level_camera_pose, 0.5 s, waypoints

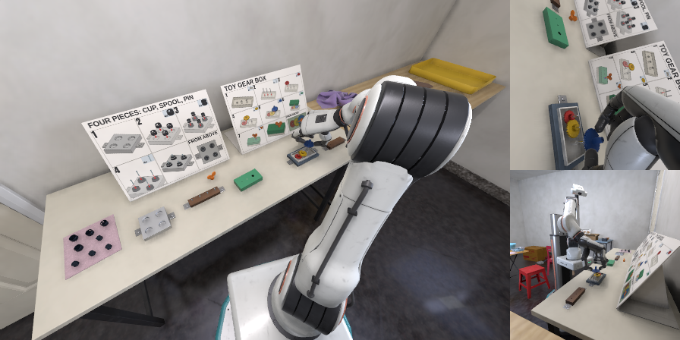R 239 559 647, 11 93 36, -95 -1 30, 19, tips 24 38 155, 24 94 157, 9 63 95, -14 59 85, -30 57 77. Base. Head -15 49. Camera 622, 0 75 66, 100 0 0
R560640412511593536405499530019t500500500i500500500m500500500r500500500l500500500 B500500500 E500500

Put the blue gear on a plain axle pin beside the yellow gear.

R560640411511593535405499530015t500503499i500498499m500500501r499501501l501500500
